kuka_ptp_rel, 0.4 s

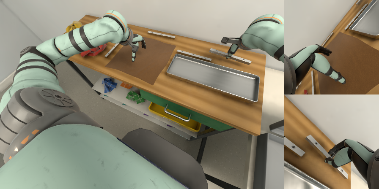R joints 90 32 -77 63 76 -71 79, 685 -79 893, 0 1 -100, 100 0 0, 9, tips 15 28 104, 18 49 105, 4 49 105. L joints 31 74 -17 127 80 -93 79, 472 295 933, 0 1 -100, -100 0 0, 81, tips 13 10 103, 18 -89 104, 3 -89 105. Torso joints 213. Base. Head 32 55. Camera 136 27 1315, 34 31 -89, 52 -85 -9

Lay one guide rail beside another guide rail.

R: PTP_REL {A1 -0.43, A2 1.05, A3 0.17, A4 0.81, A5 -0.04, A6 0.57, A7 -0.31}
R: GRIP(0.0)
L: PTP_REL {A1 1.72, A2 -0.49, A3 -1.29, A4 0.54, A5 0.23, A6 -1.80, A7 1.67}
SET_base({forward 0.1, left 93.2, turn_left -0.11})
